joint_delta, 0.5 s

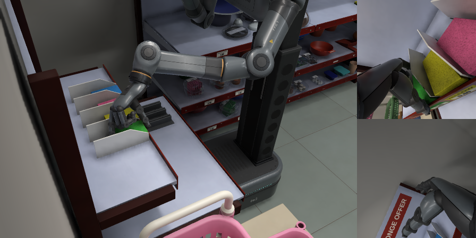R joints 8 7 -27 138 -23 -58 128, 545 -86 554, 70 70 15, 71 -67 -20, 96, tips 17 -13 122, 29 106 124, 6 107 125, -18 107 121. L joints 35 29 -24 77 -4 -77 28, 699 347 251, -2 46 -89, -98 -18 -7, 65, tips 17 8 123, 29 -102 124, 6 -44 74, -13 -40 66. Torso joints 762. Camera 884 1040 898, -33 -68 -65, -90 43 0

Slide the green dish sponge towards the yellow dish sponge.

L503500501499501499498507t500505499i501496499m500500500r500500500
